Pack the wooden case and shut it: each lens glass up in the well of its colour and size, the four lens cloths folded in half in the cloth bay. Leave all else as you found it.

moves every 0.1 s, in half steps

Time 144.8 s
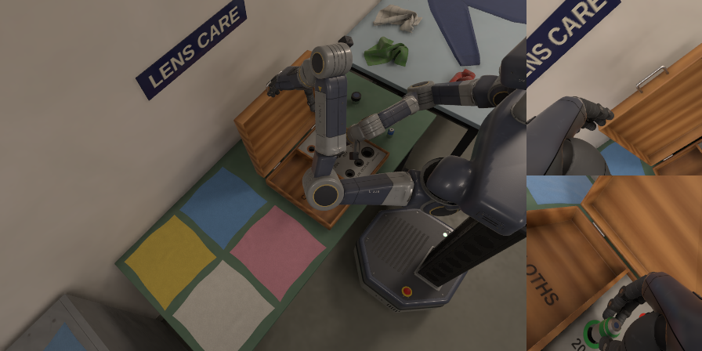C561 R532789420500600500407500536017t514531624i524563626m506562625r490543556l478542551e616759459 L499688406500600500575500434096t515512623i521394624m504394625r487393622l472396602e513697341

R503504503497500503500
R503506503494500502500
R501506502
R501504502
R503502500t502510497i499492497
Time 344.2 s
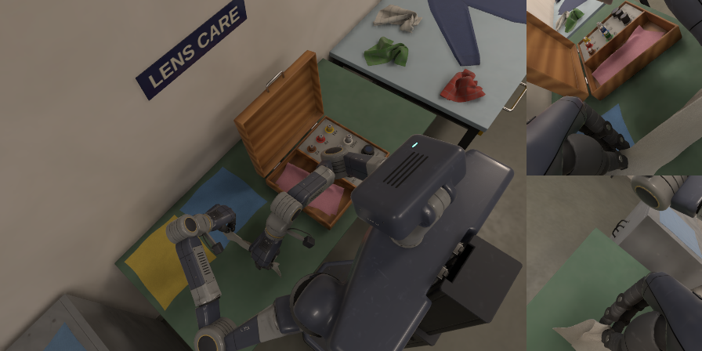C561 R473773316499600500434499425000t515539624i524551625m505551625r490543556l478541551e531755391 L440773346500600500434500425000t514462626i525449626m506449627r490457556l478458551e441745258

R537498545e540508531 L535498546
R537498545 L535498546
R537500545 L537500545
R537502545 L538500547
R538500544 L539500545
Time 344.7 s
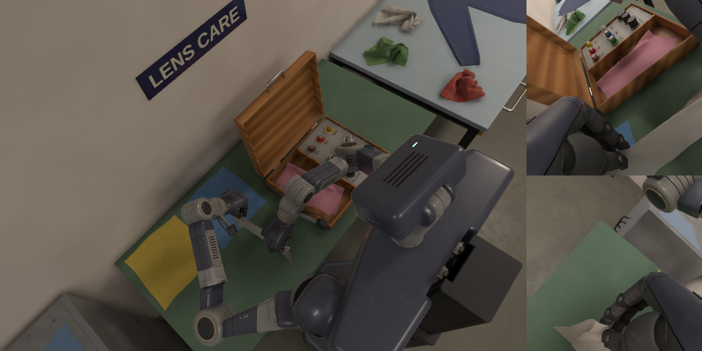C561 R483773329499600500434499425000t515539624i524551625m505551625r490543556l478541551e544759398 L450773358500600500433500425000t514462626i525449626m506449627r490457556l478458551e440745268

R539500545 L537498545
R538500544 L538498544
R537500542 L535500541
R534500539 L534500539
R531500536e543504513 L530500538
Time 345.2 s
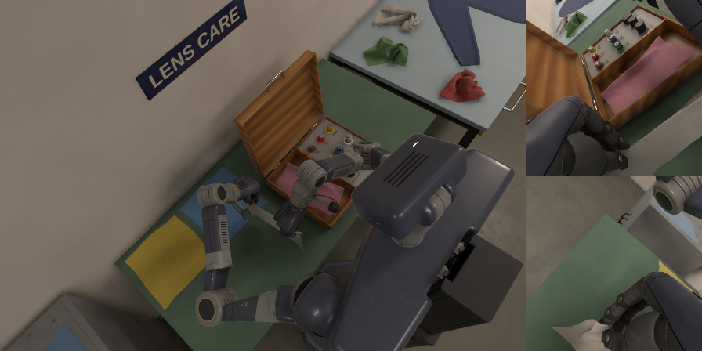C561 R491773340499600500434499425000t515539624i524551625m505551625r490543556l478541551e558763402 L458773369500600500433500425000t514462626i525449626m506449627r490457556l478458551e440745279

R529500533 L529500536e499490533
R528500532 L528500532
R526500527 L525500529
R525500526 L522500526
R521500524 L521498524
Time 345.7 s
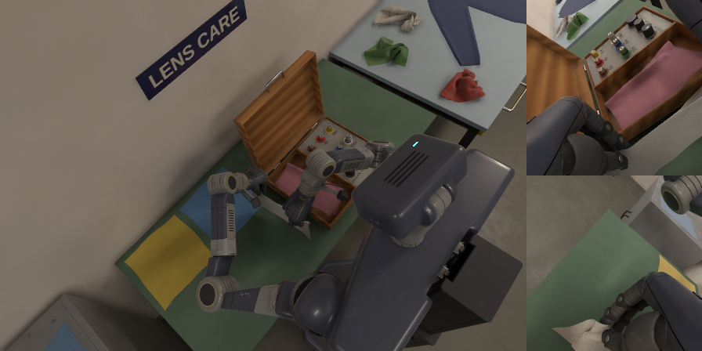C561 R499773349499600500434499425000t515539624i524551625m505551625r490543556l478541551e569765403 L466773379500600500433500425000t514462626i525449626m506449627r490457556l478458551e440743287

R518500521 L518498521
R517500517 L516498518
R515500514 L515500514
R513500512 L513500512
R512500511 L511500509
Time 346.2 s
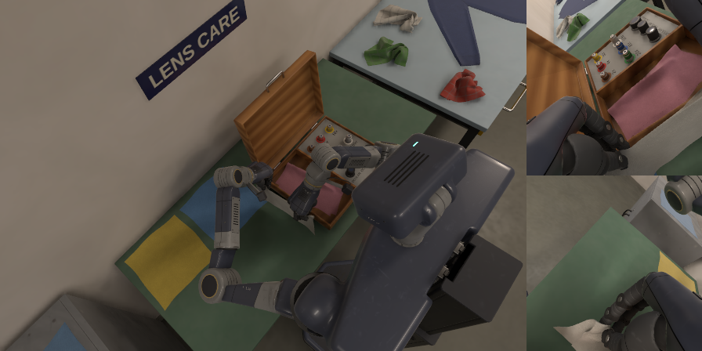C561 R503773353499600500434499425000t515539624i524551625m505551625r490543556l478541551e575766402 L469773383500600500433500425000t514462626i525449626m506449627r490457556l478458551e441742292

R509500508 L508498509
R507500505 L505498506
R504500502 L505498503
R503498500
hold
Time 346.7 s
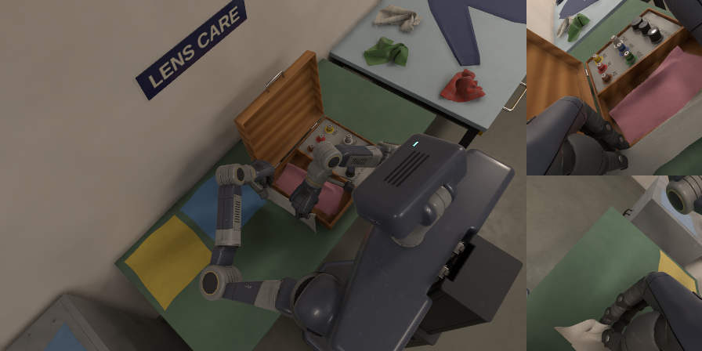C561 R504774355499600500434499425000t515539624i524551625m505551625r490543556l478541551e577766401 L471773385500600500434500425000t514462626i525449626m506449627r490457556l478458551e442742294

hold
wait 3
R500500497 L499500496
hold
R502500496
R502500496
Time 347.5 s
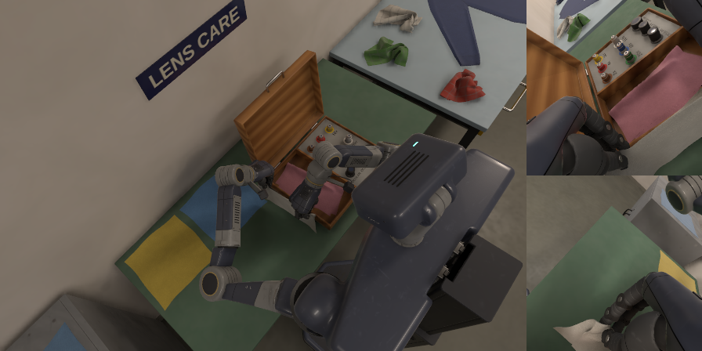C561 R504774355499600500434499425000t515539624i524551625m505551625r490543556l478541551e577766402 L470773384500600500434500425000t514462626i525449626m506449627r490457556l478458551e442742293

hold
hold
hold
R502502499 L500500500
R502504499 L500502500
R502506499 L502506499
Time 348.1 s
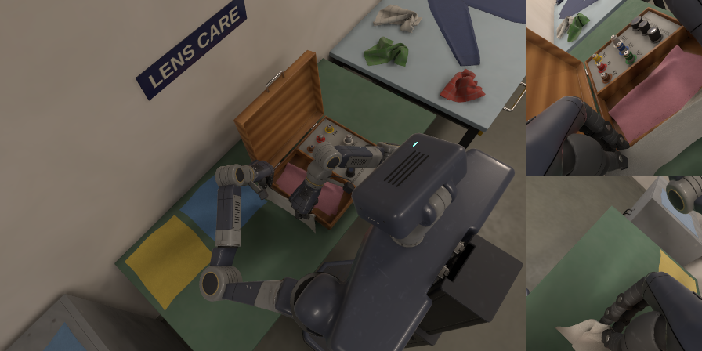C561 R504774355499600500434499425000t515539624i524551625m505551625r490543556l478541551e577766401 L470774385500600500433500425000t514462626i525449626m506449627r490457556l478458551e442743294

R502508499 L502510499
R503510500 L501510502
R504510502502500499500 L503510503
R507506505 L507508505e500496506
R509502508 L508504509
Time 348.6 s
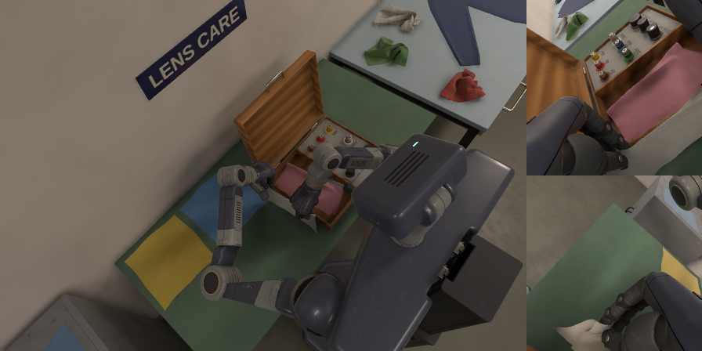C561 R504777356500600500434500425000t515539624i524551625m505551625r490543556l478541551e579767400 L471777386500600500433500425000t514462626i525449626m506449627r490457556l478458551e442743294

R512500511 L510500512
R512500511 L512498514
R512500511 L510498512
R512500511 L510500512
R512500511 L510500512
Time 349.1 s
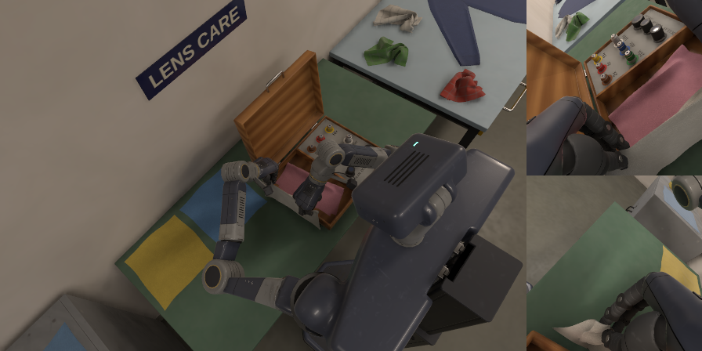C561 R507777359500600500434500425000t515539624i524551625m505551625r490543556l478541551e583768399 L474777389500600500433500425000t514462626i525449626m506449627r490457556l478458551e443742298

R512500511 L510498512
R512500511 L510498512
R512500511 L510500512
R511500509 L508500509
R508500506 L508500506
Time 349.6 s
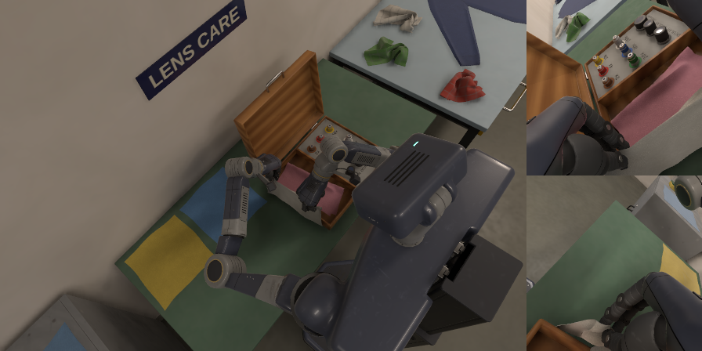C561 R510777363500600500434500425000t515539624i524551625m505551625r490543556l478541551e587768398 L477777393500600500433500425000t514462626i525449626m506449627r490457556l478458551e445742301

R507500505 L507498505
hold
R504500499
L502500499
hold
R500498497
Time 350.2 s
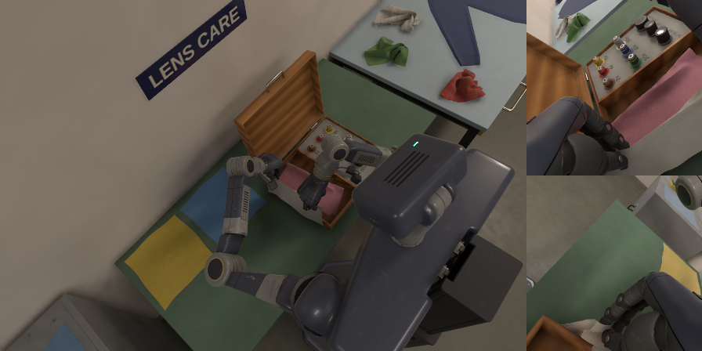C561 R511777364500600500434500425000t515539624i524551625m505551625r490543556l478541551e588769397 L477777394500600500434500425000t514462626i525449626m506449627r490457556l478458551e445742302

hold
hold
hold
R502498496 L499496496
R499496493 L498492494501498502500
R495494491501500502500 L495488491
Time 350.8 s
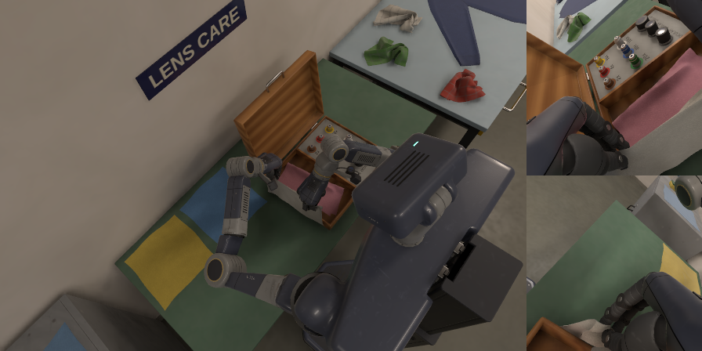C561 R510777363500600500434500425000t515539624i524551625m505551625r490543556l478541551e587768398 L477776393499600500434500425000t514462626i525449626m506449627r490457556l478458551e445742301

R492492488503500503500 L492486488503500503500
R493488485504500505500e488492513 L490482485504502505500
R490486482504500505500 L489478481504500505500
R489486481502500506500 L489476481504500505500
R489486481504500507500 L489472481505500506500e487486482
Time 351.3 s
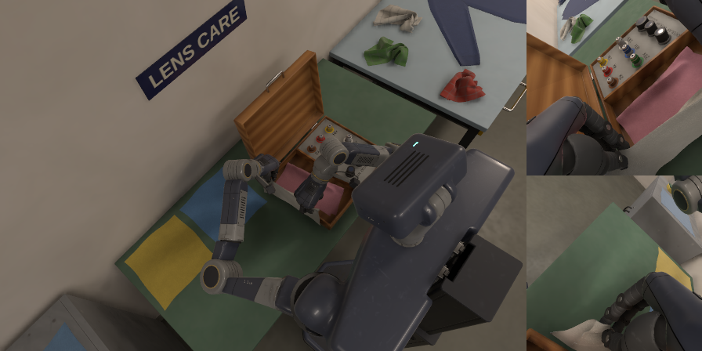C561 R507774359496600503434500425000t515539624i524551625m505551625r490543556l478541551e583767400 L474771389496600504434500425000t514462626i525449626m506449627r490457556l478458551e442741297

R488486484508500509500 L491470481508500509500
R491488487509500511500 L493468482509500511500
R492490488510502512500 L497468484510500512500
R494492490512502514500 L499466487512500514500
R495494491513500515500 L501464489512500514500
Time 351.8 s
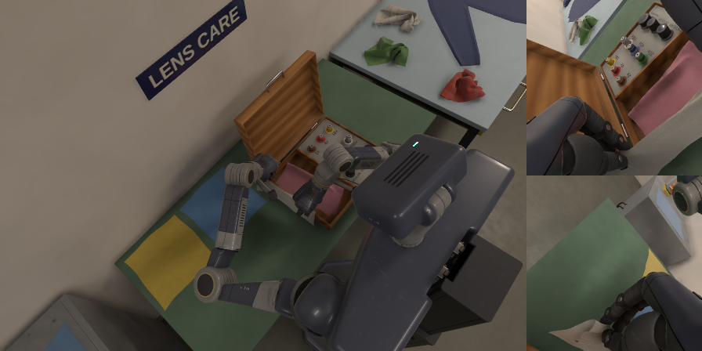C561 R504771357485598513433500425000t515539624i524551625m505551625r490543556l478541551e580766401 L472762386485598514434500425000t514462626i525449626m506449627r490457556l478458551e439738292

R493494492513500515500 L499464487512500514500
R495494494512500514500 L501466486512500514500
R495494491512500514500 L499468487512500514500
R495494491512500514500 L499470490512500514500e491484487
R496494493509500511500 L499474490509500511500
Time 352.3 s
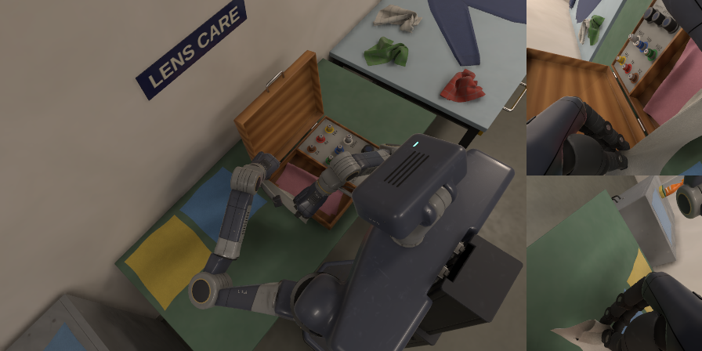C561 R502769356473593524433500425000t515539624i524551625m505551625r490543556l478541551e580767400 L471753383473593525434500425000t514462626i525449626m506449627r490457556l478458551e437735288

R499496496507500508500 L501480492505500509500
R499498496505500506500 L500486494505500506500
hold
L502498499
hold
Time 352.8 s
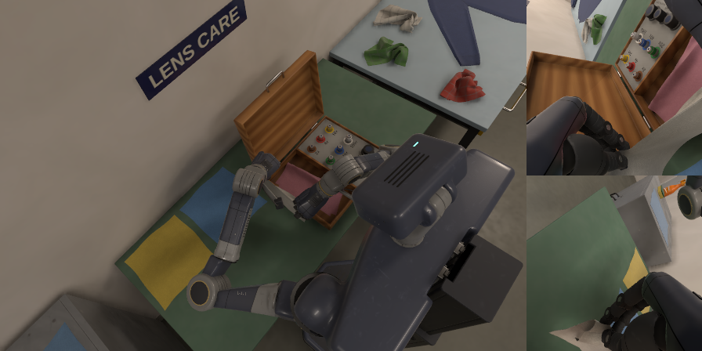C561 R501769356470591527433500426000t515539624i524551625m505551625r490543556l478541551e580767400 L471751382470591527434501425000t514462626i525449626m506449627r490457556l478458551e436733287

hold
hold
hold
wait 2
R503500500499500498500 L502502499499502498500
R506500500 L503504500
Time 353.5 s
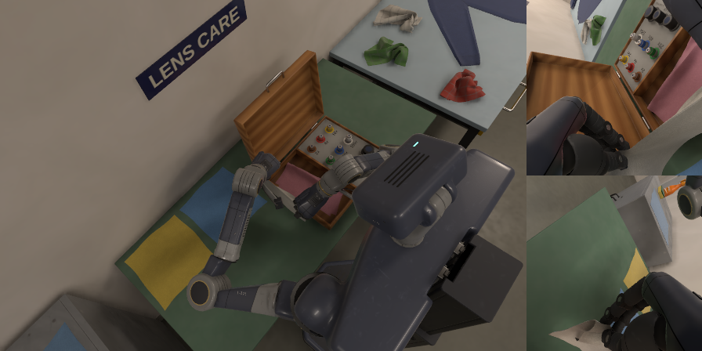C561 R501769356470592526433500425000t515539624i524551625m505551625r490543556l478541551e580767400 L471751382470592527434500425000t514462626i525449626m506449627r490457556l478458551e436734287

R507502502497500497500 L504508505496500498500
R508504501495498494500 L505514506493500495500
R510506505493500492500 L507518508493500492500
R511506506492500491500 L508522509492500491500
R514506507491500489500 L508526512491500489500
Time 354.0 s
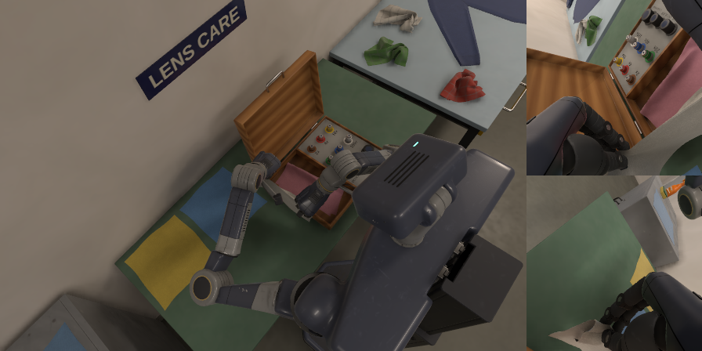C561 R503770357475594521434500425000t515539624i524551625m505551625r490543556l478541551e582767399 L472756384475594522434500425000t514462626i525449626m506449627r490457556l478458551e438735290

R515506508491500489500 L509528513491500489500
R515508508491500489500 L510528512491500489500
R515508508491500489500 L510528512491502489500
R514508509491500489500 L509528513491500489500
R513508512492500488500 L510528515492500491500
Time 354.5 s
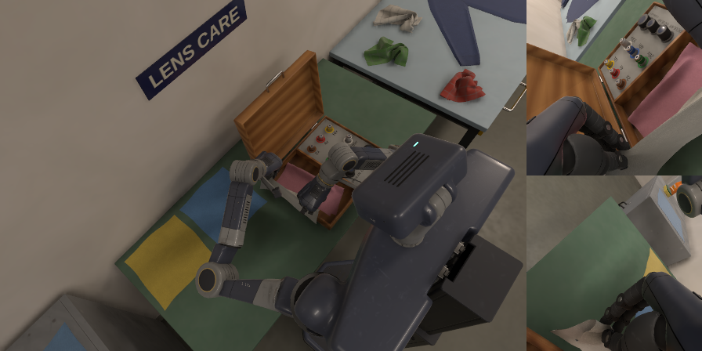C561 R508773360486598512434500425000t515539624i524551625m505551625r490543556l478541551e586768399 L475765388486598512434499425000t514462626i525449626m506449627r490457556l478458551e440738295

R513508512491498489500 L509528513492500491500
R513510512492500491500 L509526513492500491500e507504518
R513510512492500491500 L510526515492500491500e507502518
R512508511492500491500 L512526514492500491500
R513508512492500491500 L510528515492500491500
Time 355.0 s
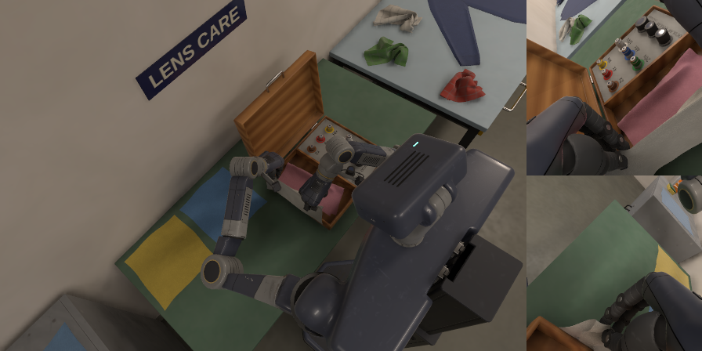C561 R511776363495600504434499425000t515539624i524551625m505551625r490543556l478541551e589768398 L478773392495600504433499425000t514462626i525449626m506449627r490457556l478458551e443740300

R515508514492500491500 L510526515493500492500
R514508517495500494500e517494501 L514520517496500493500
R517508517496500495500 L516516518498500494500
R520510520499500496500 L518514521
R521510521 L521512521
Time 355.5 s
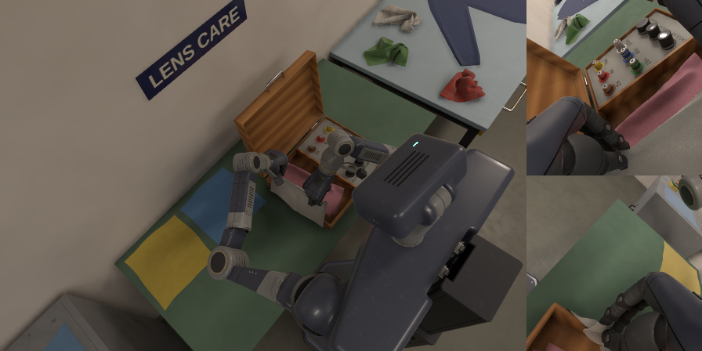C561 R516778369500600500434500425000t515539624i524551625m505551625r490543556l478541551e594768396 L483778398500600500433500426000t514462626i525449626m506449627r490457556l478458551e447741306

R521510521 L521510521
R521512521 L521512521
R520516520 L520514520
R520518517 L519516518500500500500
R519520518 L517520517
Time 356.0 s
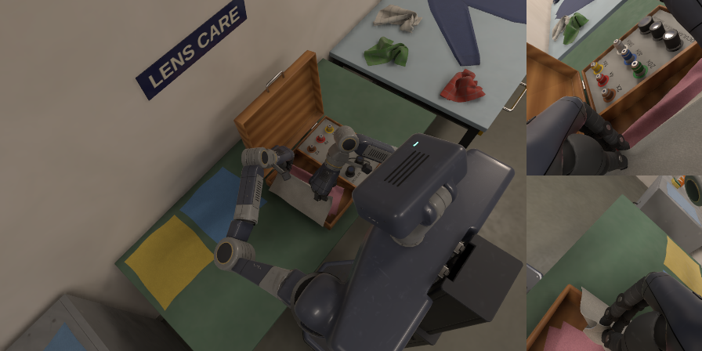C561 R521783375500600500434500425000t515539624i524551625m505551625r490543556l478541551e601769391 L488783404500600499433499425000t514462626i525449626m506449627r490457556l478458551e451742312

R517520517 L517522517
R517522517 L517522517e512498516
R516524515 L514522517
R515524514500500500500 L513522515
R513522512 L513522512
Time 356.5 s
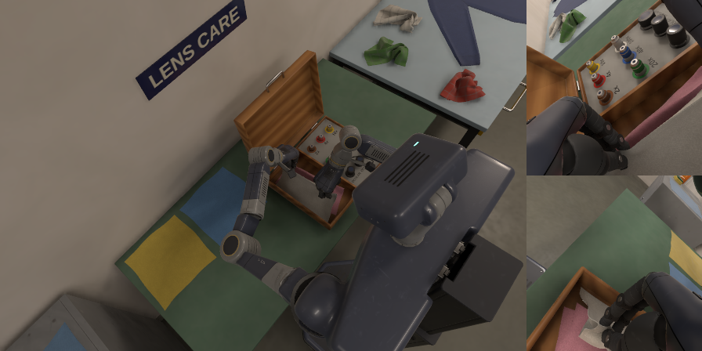C561 R525789380500600500434500425000t515539624i524551625m505551625r490543556l478541551e607770385 L492789409500600499433499426000t514462626i525449626m506449627r490457556l478458551e455743316

R512520511 L509520511
R511518509 L508518509
R508514506 L508514506
R505512503 L507510505
R504508502 L503508503
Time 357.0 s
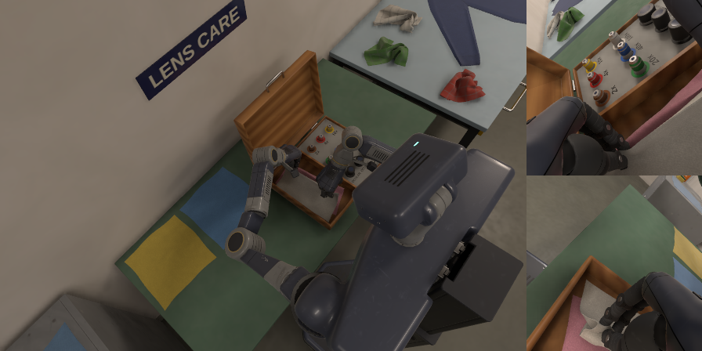C561 R528794382500600500434500425000t515539624i524551625m505551625r490543556l478541551e609771382 L494794412500600500433500426000t514462626i525449626m506449627r490457556l478458551e458744319

R503504500 L503504500
L502500499
R502500499
hold
hold
R503500497 L502500499
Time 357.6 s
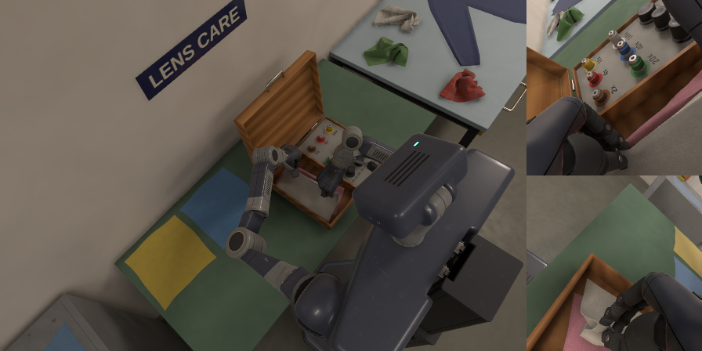C561 R528794383500600500434500425000t515539624i524551625m505551625r490543556l478541551e609771382 L495794412500600500433500425000t514462626i525449626m506449627r490457556l478458551e458744319

R504502499 L503502500
R505506503 L505506503
R508508506 L507508508
R509510508 L508510509
R511512509 L509512511
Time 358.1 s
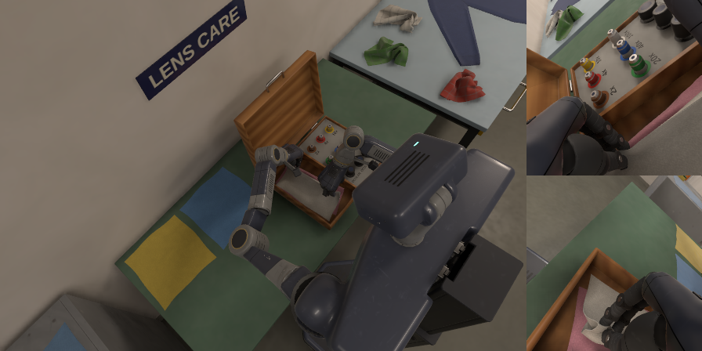C561 R530797385500600500434500425000t515539624i524551625m505551625r490543556l478541551e611770380 L496797414500600499433500425000t514462626i525449626m506449627r490457556l478458551e460744321

R511512509 L509510511501498502500
R509508508 L509508511
R508506506 L508506509
R508506506 L505504506
R507504505 L504502505502500499500
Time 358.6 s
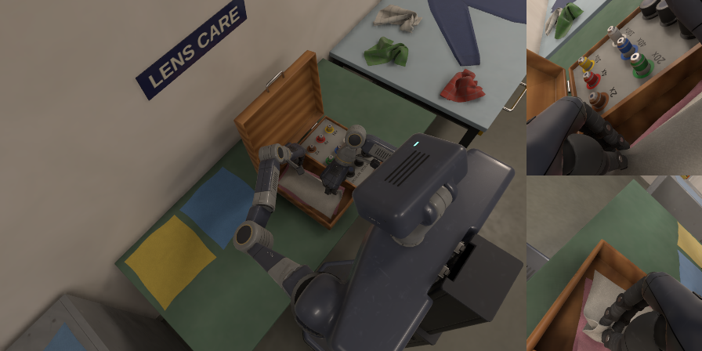C561 R532799387500600500434500425000t515539624i524551625m505551625r490543556l478541551e612770379 L498799417499600500434499425000t514462626i525449626m506449627r490457556l478458551e463745324

R505502503 L505502503
R504502502 L504502502
L501500502
R502500499
hold
hold
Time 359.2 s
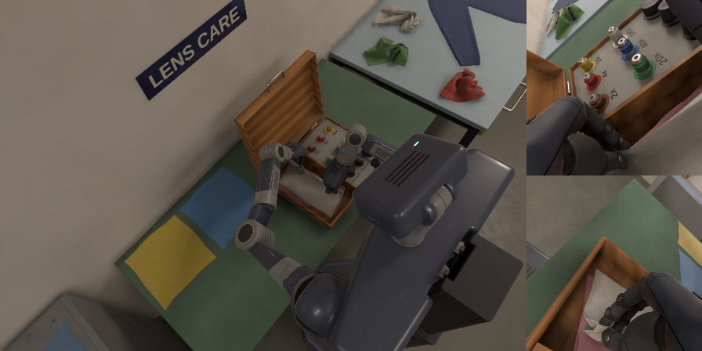C561 R533800388500600500434500425000t515539624i524551625m505551625r490543556l478541551e613770379 L499800418500600500434500425000t514462626i525449626m506449627r490457556l478458551e465745325

hold
Rt501507498i499497499m500497499 Lt502483495i498506498m500507496r500500501
Rt501500499i500504500m501504500r500498504l500500502 Lt501494498i500496501m501499498r500501504l500501501
Rt501492500i500511500m501512500r501496505l501497505 Lt501506498i500489500m501488499r500502509l500501505
Rt500489500i501517501m501514500r500498505l501498505 Lt501511498i499486499m500485499r500501506l501502505
Rt500490501i500512500m500511501l500499503 Lt500513498i499487498m500487499
Ri500505500r500500502l500500502 Lt500507499i499493499m500495499r500500502l500500502
